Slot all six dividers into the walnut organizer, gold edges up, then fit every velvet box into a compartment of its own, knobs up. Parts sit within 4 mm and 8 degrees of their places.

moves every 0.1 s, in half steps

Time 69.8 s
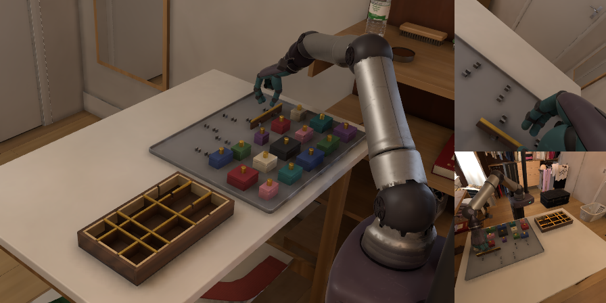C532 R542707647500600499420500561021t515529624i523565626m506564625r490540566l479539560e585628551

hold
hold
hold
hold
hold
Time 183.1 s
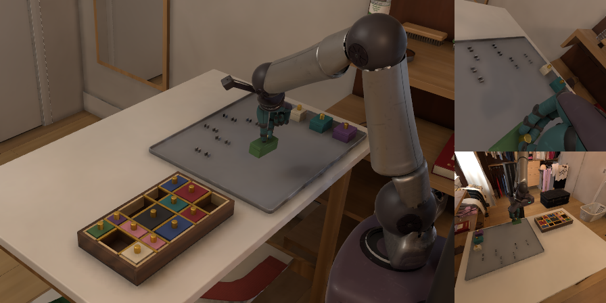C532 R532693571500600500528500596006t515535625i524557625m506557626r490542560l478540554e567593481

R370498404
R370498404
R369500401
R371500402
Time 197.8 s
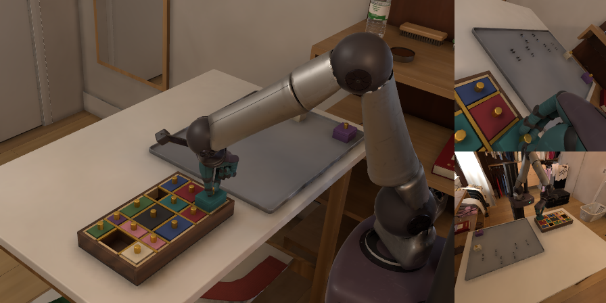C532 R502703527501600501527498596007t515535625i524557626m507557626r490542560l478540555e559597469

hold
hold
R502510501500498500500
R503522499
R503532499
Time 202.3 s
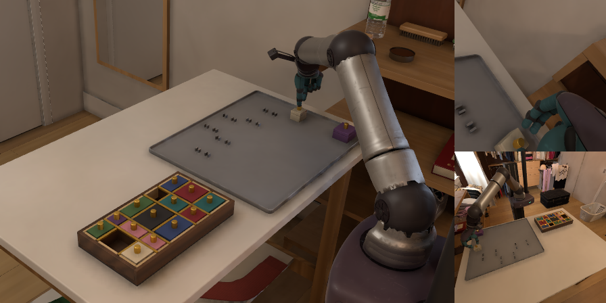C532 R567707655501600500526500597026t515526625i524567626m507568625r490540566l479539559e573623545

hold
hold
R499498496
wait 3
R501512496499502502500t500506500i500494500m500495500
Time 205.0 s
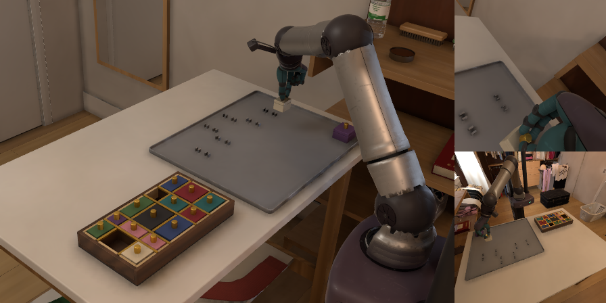C532 R549693631500600500528500596006t515536624i524557625m506558625r491541560l479541554e565609526

R400498368
R398500367
R398500367e473474414
R398498369
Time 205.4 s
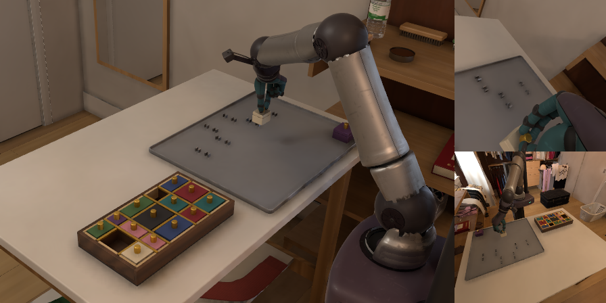C532 R533693610500600500528500596006t515536624i524557625m506558625r491541560l479541554e559603511

R399498369
R399498369
R399500369
R399500369
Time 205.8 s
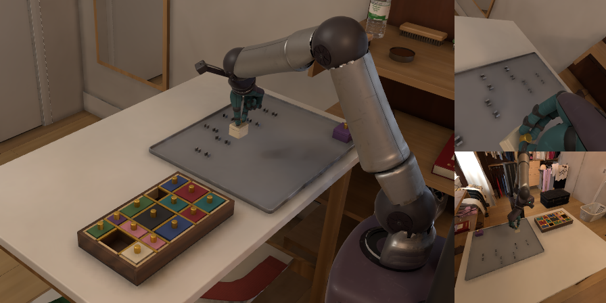C532 R516693590500600500528500596006t515536624i524557625m506558625r491541560l479541554e556600498

R399500369
R399498371
R399498371
R399500371
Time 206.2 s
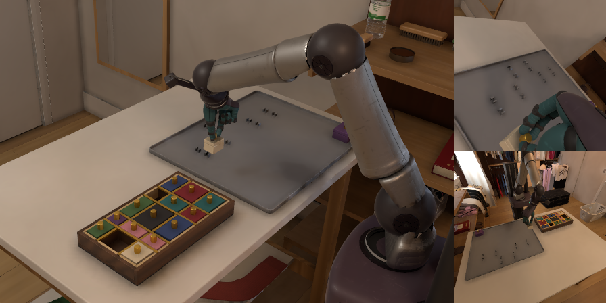C532 R500693569500600500528500596006t515536624i524557625m506558625r491541560l479541554e553600488

R399500369
R399500369
R399500369e467520461
R401506372
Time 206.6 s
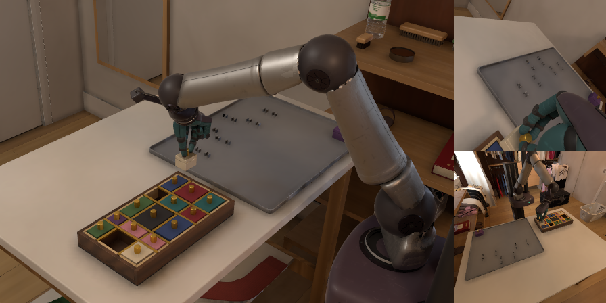C532 R483693548500600500528500596006t515536624i524557625m506558625r491541560l479541554e548603480

R407516378
R424532401
R447544428
R471536460
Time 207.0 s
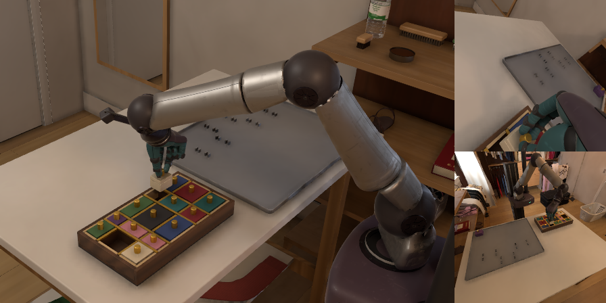C532 R471698533500600500528500596006t515536624i524557625m506558625r491541560l479541554e541608475

Rt500506499r499501499
hold
hold
R502500501
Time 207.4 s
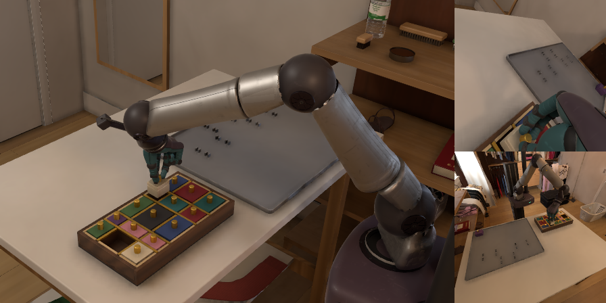C532 R470700532500600500528500596006t514536625i524556625m506558625r490541559l479541554e539609474

hold
R503502503499500502500
R502504505497498503500
R502510505494498504500
R502518505
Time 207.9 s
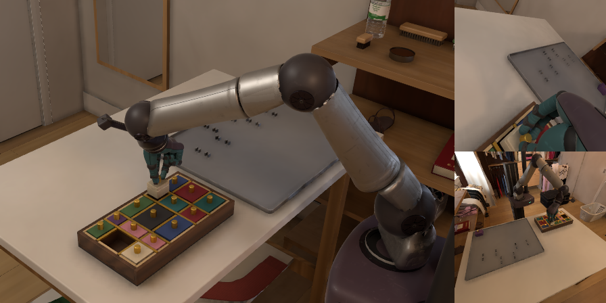C532 R470701532499600499527502596006t514536625i524556625m506558625r490541559l479541554e539609475

R503522503
hold
hold
hold
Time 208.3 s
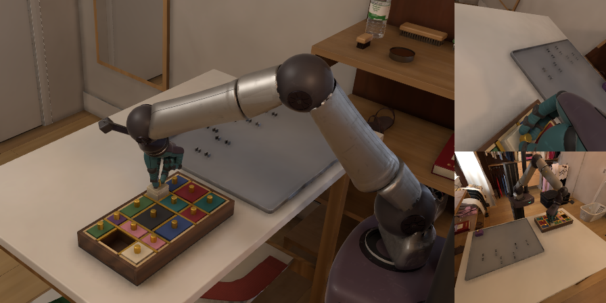C532 R470704532498600497527503596006t514536625i524556625m506558625r490541559l479541554e539610476

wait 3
R504500501
R505500504
hold
hold
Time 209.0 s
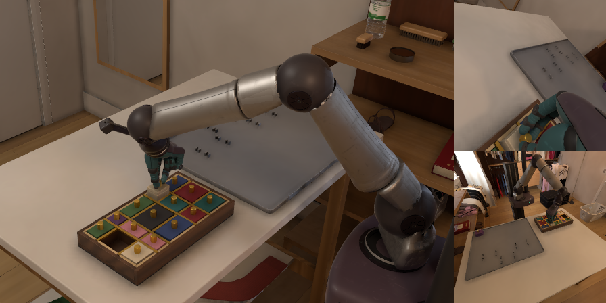C532 R470704533498600497527503596006t514536625i524556625m506558625r490541559l479541554e539610476

hold
hold
R503508499500498500500
R501520498
R501530496
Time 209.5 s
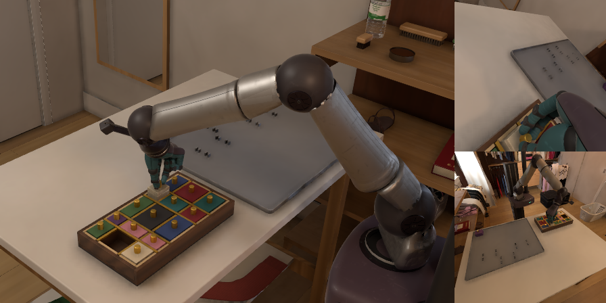C532 R470705532498600497526503596006t514536625i524556625m506558625r490541559l479541554e538610476

R501532498
R501522498
hold
hold
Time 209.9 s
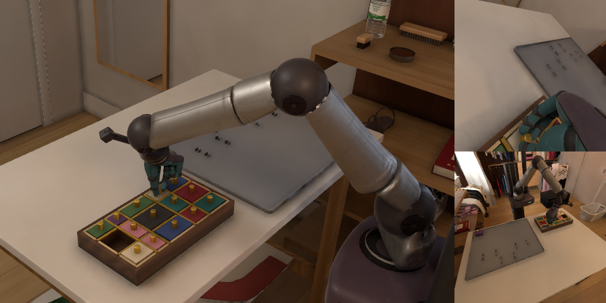C532 R470709532498600497526503597006t514536625i524556625m506558625r490541559l479541554e537612475

hold
Rt500503499i499498500m500499500
R504494501t500499500i500499500m500499500
R513466507t500498500i500502500m500502500
R528440518500502500500t500496500i500504500m500504500
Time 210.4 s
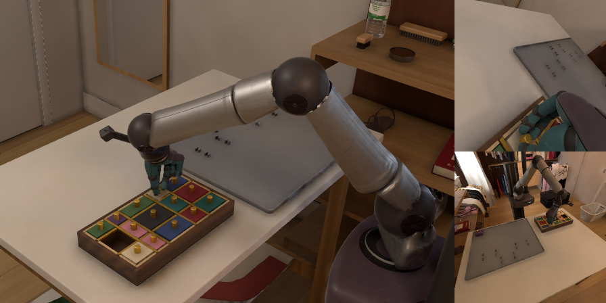C532 R470707532498600497526503597009t514534625i524558626m506560625r490541559l479541554e537611475

R564434548500506500500t500490500i501511500m500511500r500500502l500499501
R601452575500512500500t501491500i500509500m500508500r500498503l500498503
R628474595500518500500t501495499m500504500r500498503l500499504
R638490601500524500500r500499503l500500504
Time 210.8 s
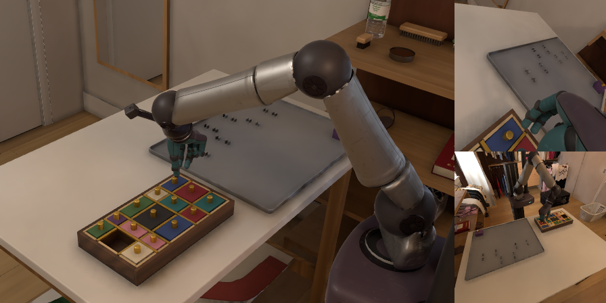C532 R485700544498600498532503595027t515526624i524567626m506568625r490540562l478539557e546604478

R641496605500526500500i499500500l501500502
R643498605501528498500r500500502l501500501
R643498605501528498500r500500502l501500501
R643498605501528498500l500500501e530486542
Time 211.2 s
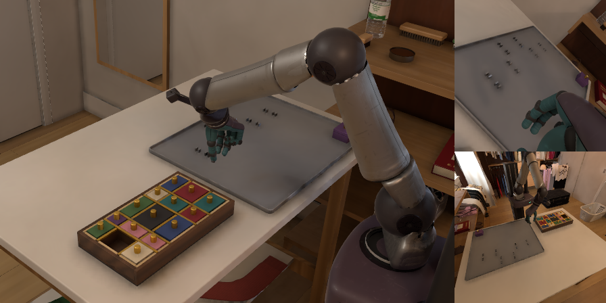C532 R508700560498600498546503589026t515526624i524567626m506568625r490540565l479539559e552600483

R644500603501528498500
R643498605501528498500r500501501
R644498603501528498500
R643498605501528498500
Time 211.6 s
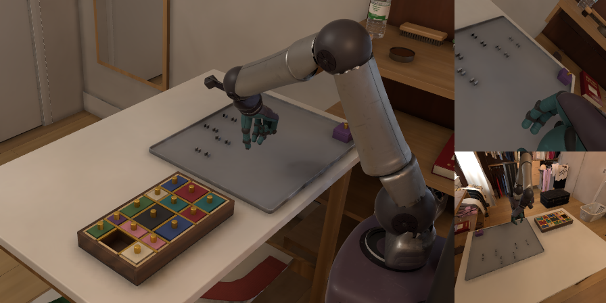C532 R530700577499600498559502581026t515526624i523567626m506568625r490540566l478539560e556599490

R644500603501528498500
R643498605503528499500
R643498605502528501500
R643498605502526501500
